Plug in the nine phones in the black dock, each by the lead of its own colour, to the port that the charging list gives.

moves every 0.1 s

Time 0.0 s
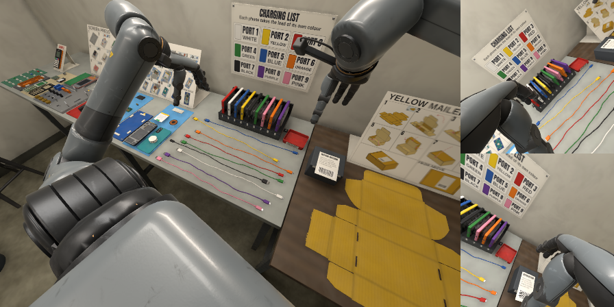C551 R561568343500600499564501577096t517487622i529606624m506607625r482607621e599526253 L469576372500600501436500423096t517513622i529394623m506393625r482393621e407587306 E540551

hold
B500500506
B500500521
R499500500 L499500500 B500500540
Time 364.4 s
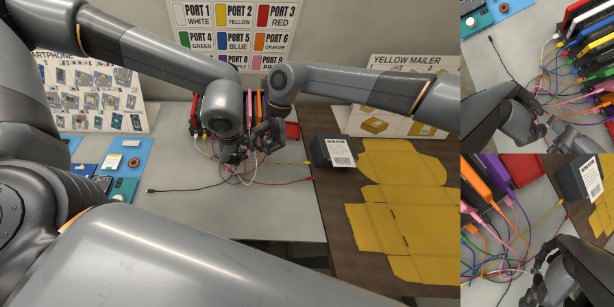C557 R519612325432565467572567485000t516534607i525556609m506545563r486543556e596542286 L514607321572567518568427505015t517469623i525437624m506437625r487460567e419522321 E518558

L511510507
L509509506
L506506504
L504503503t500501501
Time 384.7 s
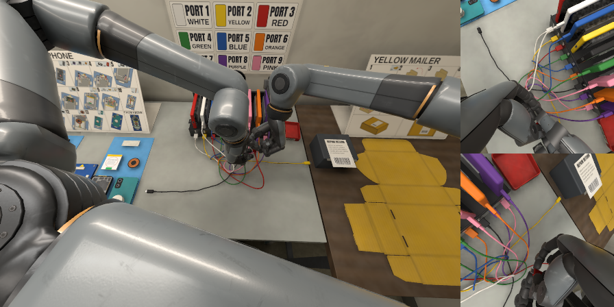C557 R519613325430567474572567482000t517533607i525556609m506545564r486543556e598542285 L518611324574564521565424504016t517470624i525437625m506437625r487460566e424522324 E518558

L502501501
hold
hold
Lt500497500i500503500m500503500
Lt500495500i500505500m500506500
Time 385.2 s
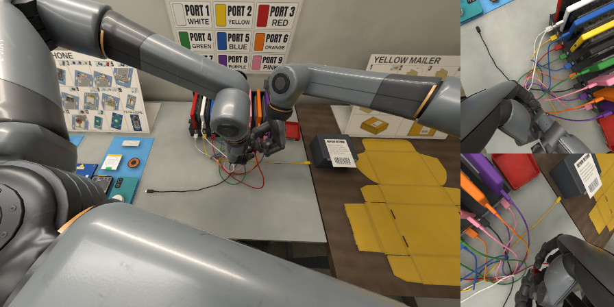C557 R519612325430567474572567482000t517533607i525556609m506545564r486543556e598542285 L518611324574564521565424504015t517469624i525438625m506437625r487460566e425522324 E518558

Lt500495500i500505500
Lt500501500i499505500m500506500
Lt500501500i499506500m500506500
Li500501500m500506500
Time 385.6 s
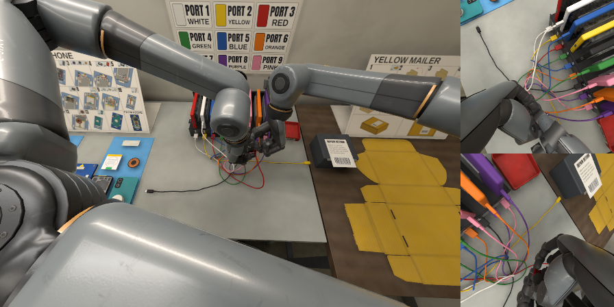C557 R519612325431567474572567482000t517533607i525556609m506545564r486543556e598542285 L518611324574564521565424504007t516468624i524444625m506445625r487460566e425522324 E518558

Lt501493499i500502499m500501499
Lt502487497i500504498m500501498r500500498
Lt502482494i499507497m500504496r500500497
Lt502487495
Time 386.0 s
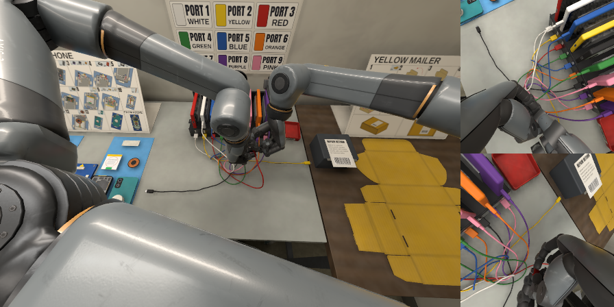C557 R519613325431567474572567482000t518533608i525556609m506545564r486543556e598542285 L519611324574564521565424504002t517464623i524443625m506446624r487460565e425522324 E518558

Lt501490497m500504498r500500497
Lr500500497
hold
Rt501506497i500493496 Lr500500497
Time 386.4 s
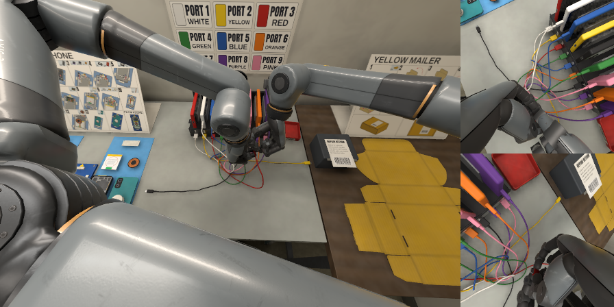C557 R519612325431567474572567482000t518533608i525556609m506545564r486543556e598542285 L519611324574564521565424504002t516464623i524444625m506446624r487460561e425522324 E518558

Rt500502499i500497499
Rt500499500i500501500
Rt500499500i500502500 Lr500499498
Rt500498500i500503500
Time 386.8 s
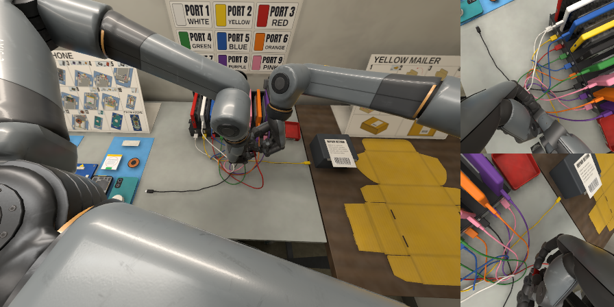C557 R519612325431567474572567482003t518531608i525557609m506545564r486543556e598542285 L519611324574564521565424504002t516463623i524444625m506446624r487459558e425522324 E518558

Rt500498500i500503500
Rt500495500i501506500m500500502r500499502 Lr500499499
Rm500499505r500499505
Rt499496500m500500506r500497506
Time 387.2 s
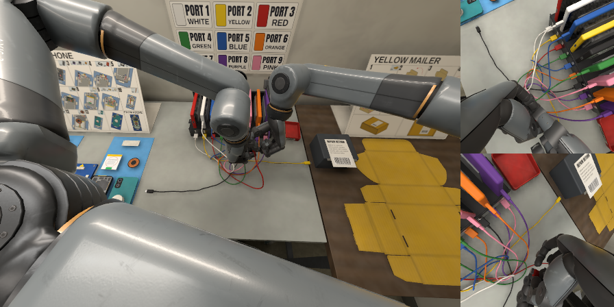C557 R519613325430567474572567482010t518527608i525563609m506544567r487542560e598542285 L518611324574564521565424504001t516463623i524444624m506446624r487458557e425522324 E518558

Rt499499500m500500506r500498506
Rm500500506r500499505
Rt500501500r500500504
hold
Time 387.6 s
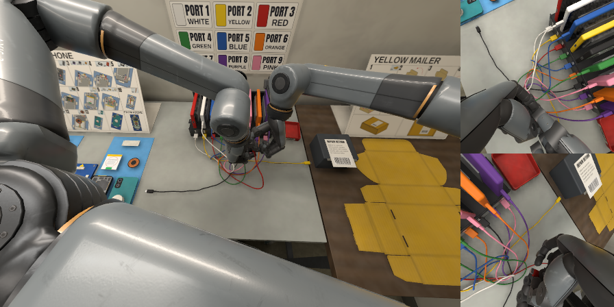C557 R519612325430567474572567482010t517527608i525564609m506544573r487540566e598542285 L518611324574564521565424504001t516463623i524444624m506446624r487458557e425522324 E518558

Rm500500502
Rm500500502
Rm500500502
Rt500501499m500500502
R500500500 Lt502488496i499507498m500505498r500499500
R501499501 Lt503481493i499511496m500509496
R504497503t499501500 Lt503480492i499512496
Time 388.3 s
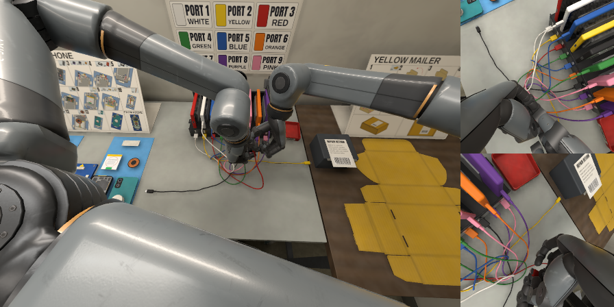C557 R519612326430567474572567482009t518528607i525564609m506544576r487540566e598542285 L518611324574564521565424504001t516462623i524444625m506446624r486457557e425522324 E518558

R509494505 Lt503479491i499512495m500510495
R514491505t499500500m500500499 L499500500
R518491505 L495500502500500503500i499512495
R520492504499502499500t500501500 L488500504500500508500r500500499
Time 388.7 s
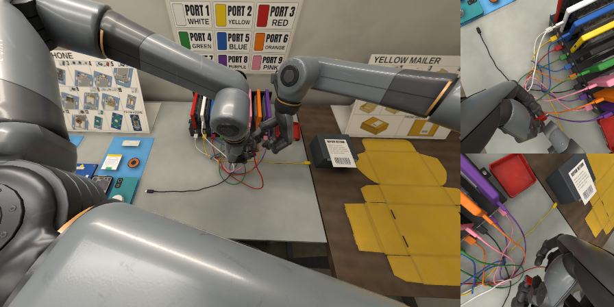C557 R525609328430567474572567482009t517528607i525564609m506544575r487540566e600541283 L518611324573565521566425504000t516462623i524444625m506447624r486457557e425522324 E518558

R521493502498507496500 L478500508499500514500
R521495501497512492500 L468501512498500519500
R521496500496516490500e503489496 L461503515498500522500t503478491i499513495m500510495
R521497500495519488500e501487497 L458504517499499523500t504475489i499515494m500511494
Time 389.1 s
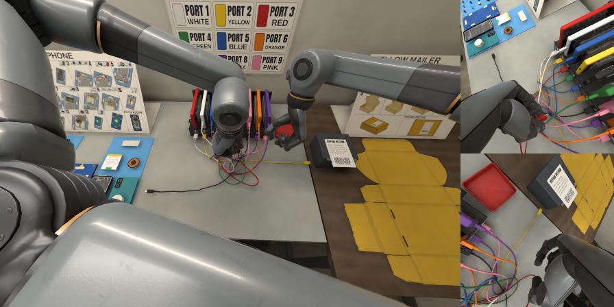C557 R534607329434573482574559468008t517529607i525564609m506544575r487540566e603537280 L504612329554582519583445505000t516462623i524444625m506447624r486457556e424520323 E518558

R522499500495521487500 L457505518499499523500t504472487i499516493m500513493
R522500500494521487500 L457506519498499523500t505471486i499517493e507495501
R521502500494521488500 L458508520498499524500e510497504
R520504499495521487500 L459509521499500523500e512501505
